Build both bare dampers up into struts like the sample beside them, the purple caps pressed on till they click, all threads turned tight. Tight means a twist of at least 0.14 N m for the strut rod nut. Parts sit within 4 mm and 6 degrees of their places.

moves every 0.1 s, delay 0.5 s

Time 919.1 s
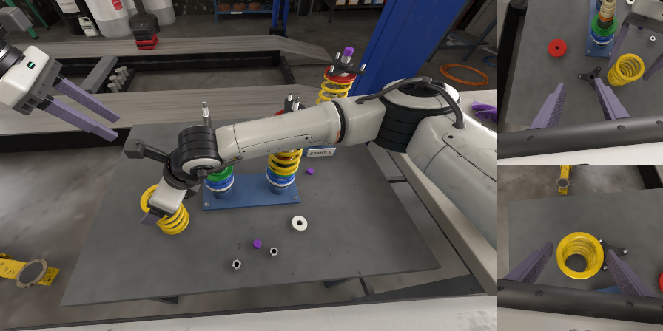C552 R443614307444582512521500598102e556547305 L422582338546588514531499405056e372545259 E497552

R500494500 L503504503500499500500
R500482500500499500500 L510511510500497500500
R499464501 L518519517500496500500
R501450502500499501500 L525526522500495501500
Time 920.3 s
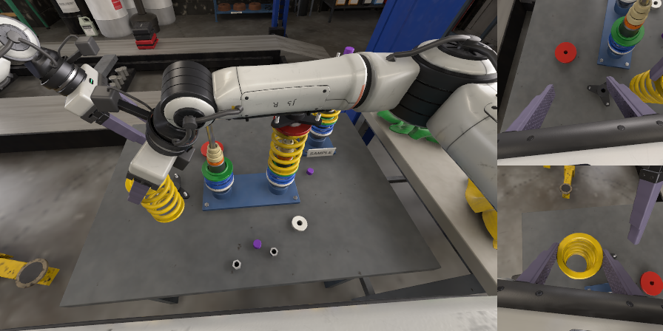C552 R445590308444582510518500598080e557534306 L435596351543588519540500408100e380551269 E497552

R508447511501497501500 L530532524500495502500
R510448513501497501500 L527533523500496501500
R513449514500496502500 L521530518500497501500
R516450516500495502500 L514524512500498501500
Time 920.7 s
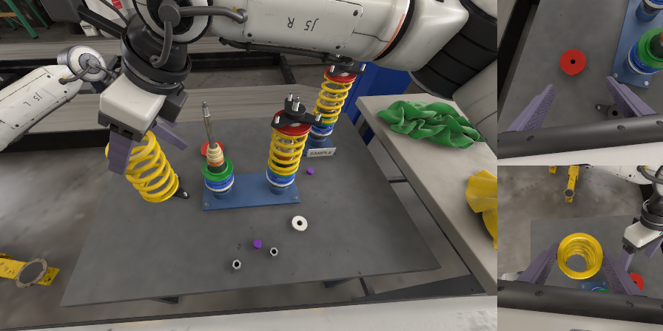C552 R447567310444583507513501599080e559524305 L449611362540589521547499412100e392557279 E497552

R522455519501494501500 L507516506
R528462520501492501500 L502507502501499500500
R535473521501490501500
R541486520500489501500
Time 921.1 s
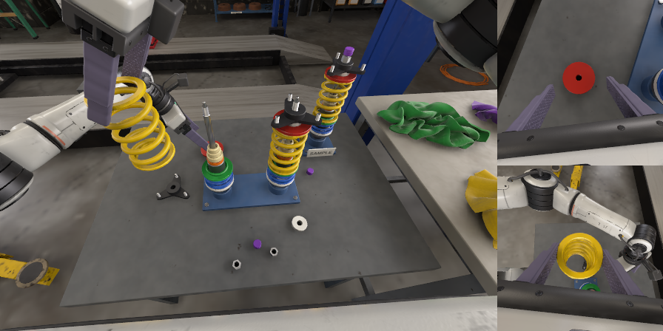C552 R450544315444583505509500600080e558515303 L462625372537590522553499415100e408561288 E497552

R538499516500490501500
R527508510500492500500
R515508505501495500500
R506503501500498500500
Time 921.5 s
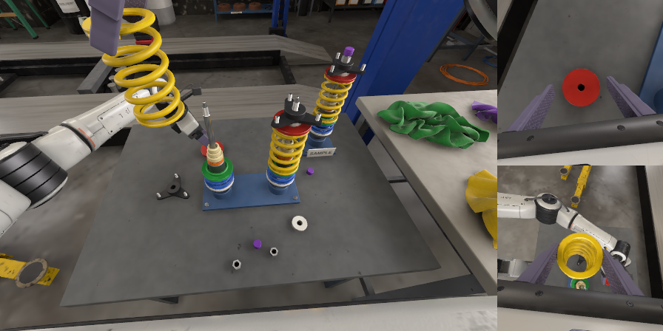C552 R460526323443582499498501600080e559509301 L466632376536591523555500416100e416563290 E497552

hold
hold
hold
hold
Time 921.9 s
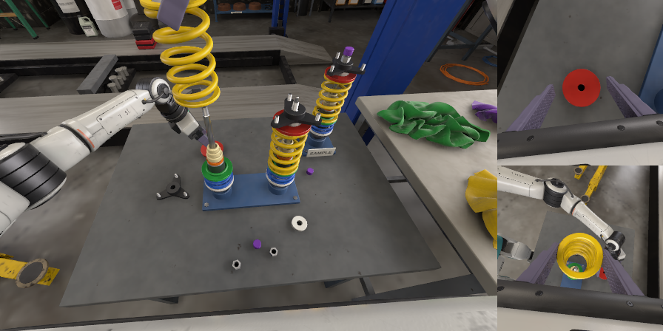C552 R475524330444582490483500599080e564511301 L466632376536590523555500417100e415563290 E497552

hold
R500497499
hold
hold
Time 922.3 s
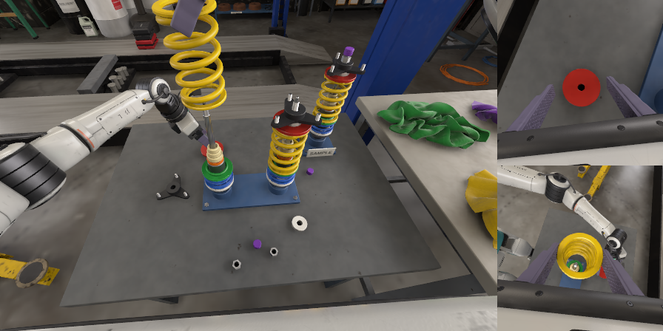C552 R477526330444582489481500598080e566512302 L466632376536590523555500417100e415563290 E497552

hold
R499507499500500501500 L502509501
R499519498 L504518502
R500532499 L505520502
R501539500 L504516502
R501543499 L502510501
R501543500
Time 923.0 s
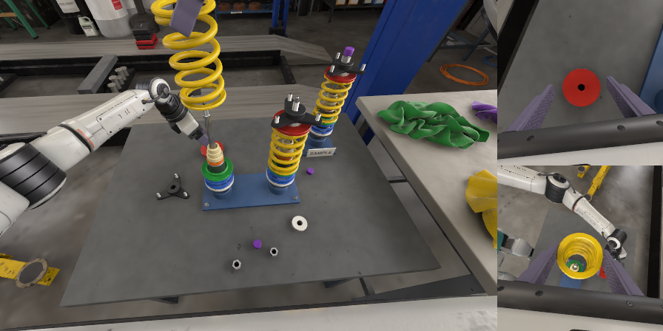C552 R476526330444582489481500598080e566512302 L466632376536590524555500417100e415563290 E497552

R501543499
R501543499
R501543499e508521500
R501540499e508518500
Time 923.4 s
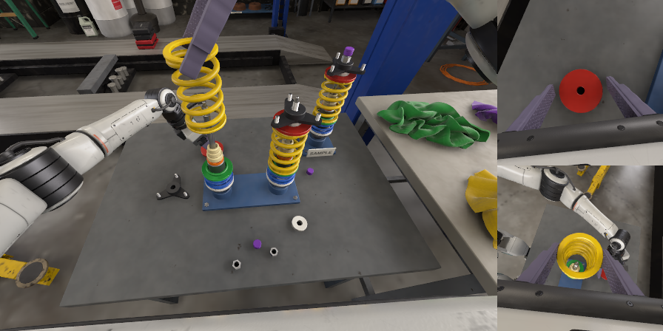C552 R476542330443582490482500598080e571521304 L468640377536590523555500416100e420566291 E497552

R501532500
R501523499
R501516499
R501511499
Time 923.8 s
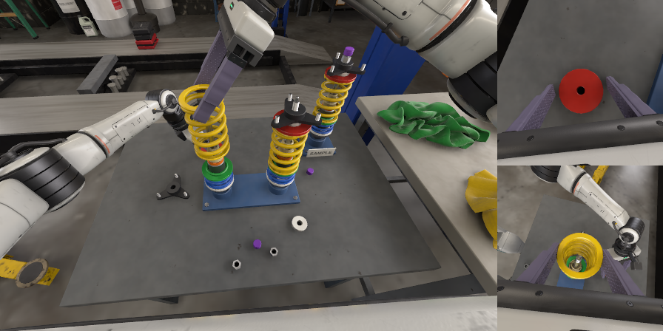C552 R476562330443582489482500598080e576533304 L468641377536590523555500417100e420566291 E497552

R500504500
hold
R501498500
hold
